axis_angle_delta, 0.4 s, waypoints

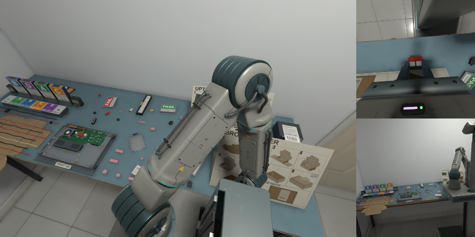R -234 -192 56, 1 0 -100, 100 3 1, 31. Base. Head -74 49. Camera -58 75 816, 18 -64 -75, -96 -27 0

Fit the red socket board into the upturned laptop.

position: 0.1 0.0 0.0; rotation: -0.29 0.96 0.00 0.5; gripper: 2.6
base: 9.7 0.0 0.4
head: 0.1 0.0
